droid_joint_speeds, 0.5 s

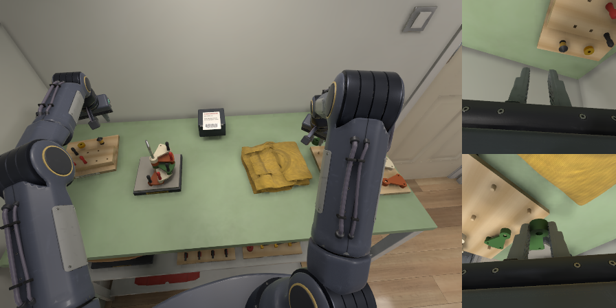R joints 2 39 -35 84 -9 34 32, 536 -493 114, 21 -29 -93, 80 60 -1, 25. L joints -1 64 -4 29 -21 60 9, 779 265 190, 45 7 -89, -14 99 0, 25. Torso joints 498. Base. Head -15 49. Camera 49 -21 728, 63 -17 -76, -27 -96 0

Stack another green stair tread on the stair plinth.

[-0.37, -0.06, 0.22, 0.04, -0.02, 0.42, -0.08, 0.84, 0.35, -0.14, 0.00, 0.46, 0.05, -0.34, -0.13, 0.77, 0.000, 0.000, 0.000, 0.000, 0.00, 0.00]
